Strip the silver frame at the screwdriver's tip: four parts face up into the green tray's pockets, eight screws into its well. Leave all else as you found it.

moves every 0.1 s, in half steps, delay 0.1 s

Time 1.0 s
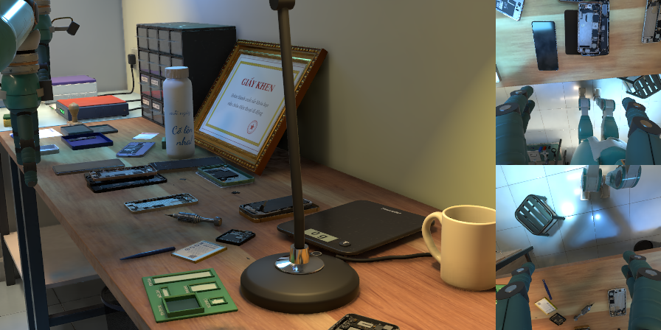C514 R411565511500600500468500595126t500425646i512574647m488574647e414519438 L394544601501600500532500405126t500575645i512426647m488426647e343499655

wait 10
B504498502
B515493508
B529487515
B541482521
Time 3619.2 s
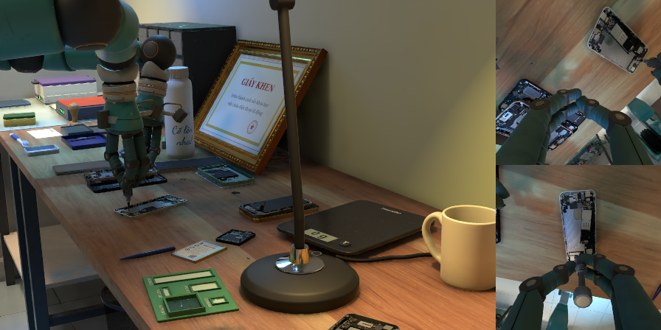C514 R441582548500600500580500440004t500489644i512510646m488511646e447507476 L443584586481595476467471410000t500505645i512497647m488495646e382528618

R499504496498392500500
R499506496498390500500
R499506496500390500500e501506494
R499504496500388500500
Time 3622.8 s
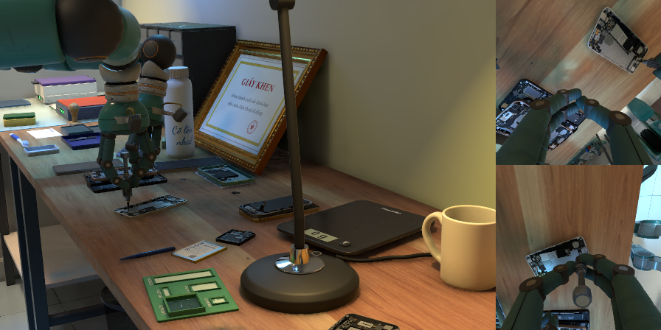C514 R442583548500600500417500444004t500489644i512510646m488511646e447510475 L443583586481595476467471410000t500505645i512497647m488495646e382528618

R498506500498396500500
R498506500500434500500
R500504498500474500500
hold
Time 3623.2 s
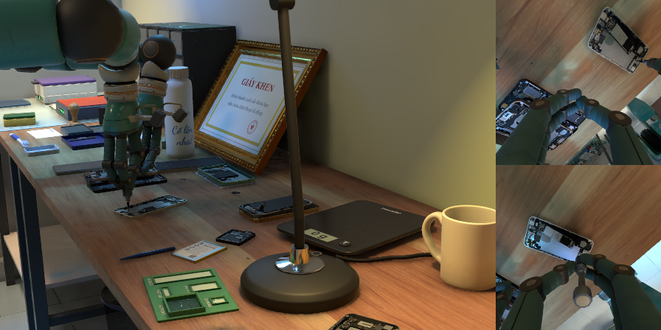C514 R442582549500600500471500404004t500489644i512510646m488511646e447511475 L443584586481595476467471410000t500505645i512497647m488495646e382528618

hold
hold
hold
hold
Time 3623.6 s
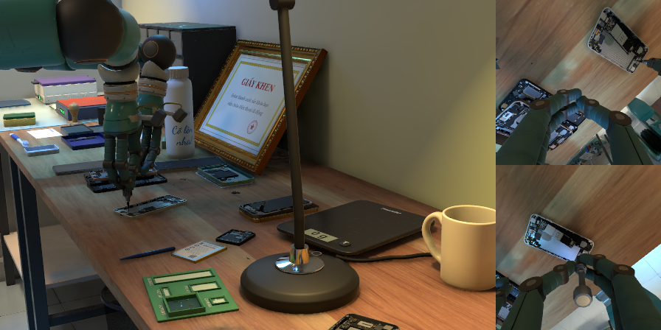C514 R442582549500600500472500404004t500489644i512510646m488511646e447511475 L443584586481595476467471410000t500505645i512497647m488495646e382528618

hold
hold
hold
R500502500
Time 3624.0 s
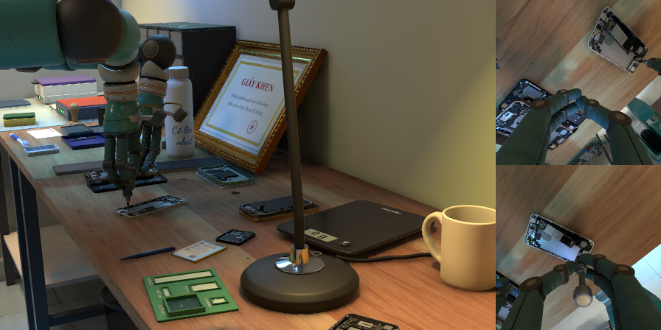C514 R442582549500600500472500404004t500489644i512510646m488511646e447511475 L443584586481595476467471410000t500505645i512497647m488495646e382528618

hold
R500500500
R500496498
R500492500
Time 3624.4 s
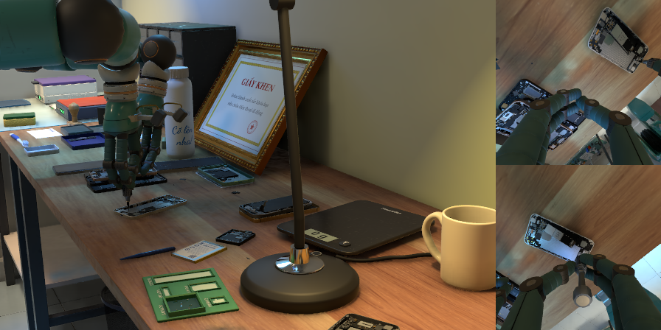C514 R442582549500600500472500404004t500489644i512510646m488511646e447511475 L443584586481595476467471410000t500505645i512497647m488495646e382528618

R500488500
R500486500500508500500
R502490500500542500500e500490498
R502496500500580500500e500490498
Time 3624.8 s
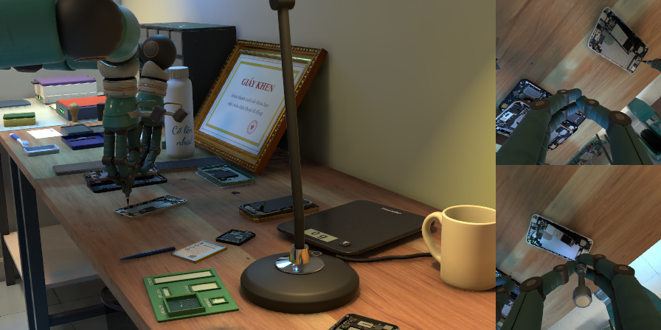C514 R442580548500600500467500406004t500489644i512510646m488511646e447509475 L443584586481595476467471410000t500505645i512497647m488495646e382528618

R504500497500598500500
R502500498500602500500e500494498
R502500498500604500500
R500500498500604500500
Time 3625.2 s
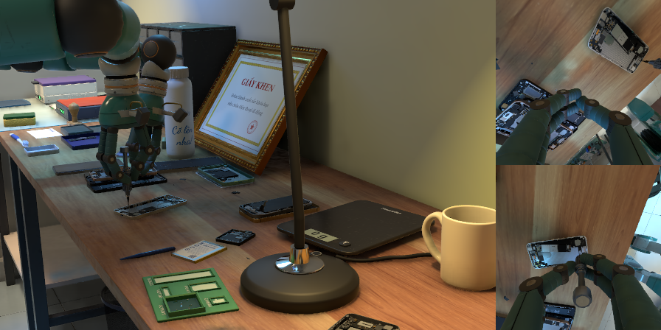C514 R442580548500600499413500451004t500489644i512510646m488511646e447508475 L443584586481595476467471410000t500505645i512497647m488495646e382528618

R499500496500602500500e500496498
R499500496500602500500
R500500498502604500500
R500502498500604500500e500494498
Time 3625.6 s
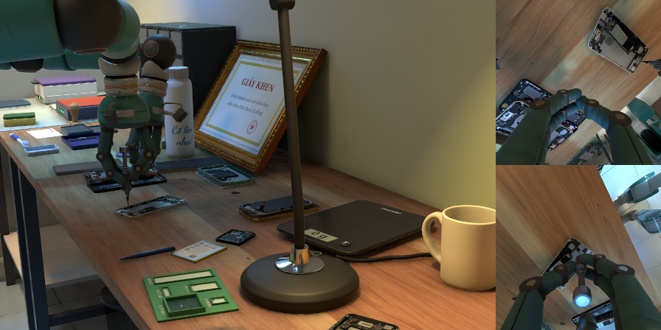C514 R442580547500600499403500524004t500489644i512510646m488511646e447508474 L443584586481595476467471410000t500505645i512497647m488495646e382528618

R500500498500602500500
R498498498500602500500
R498498498500602500500
R498500498500604500500e498490502
